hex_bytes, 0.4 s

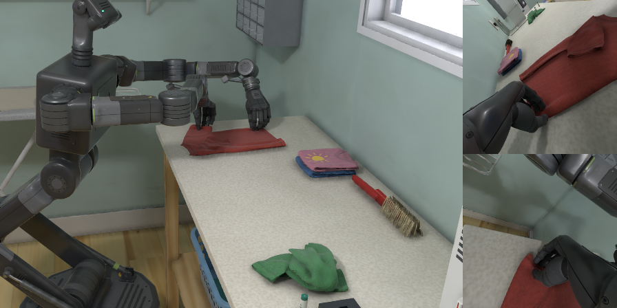R -94 762 1992, 0 100 1, 20 -1 98, 11, tips 14 32 125, 21 57 126, 4 58 126, -13 59 122, -28 60 110. L 110 761 2000, 1 100 -1, -36 2 93, 13, tips 16 -33 125, 21 -59 126, 4 -62 125, -13 -58 122, -28 -62 109. Base. Camera 1638, 1 40 92, 100 -3 0

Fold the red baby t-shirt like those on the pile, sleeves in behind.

7FE7D77FE800800800FFF8088527FD80179F7F780079F7FB7FF79F8027FF7A87FD8007D3803800800800FFF7FB7B48028008528038008498027FF8647FC7FF854801800800800
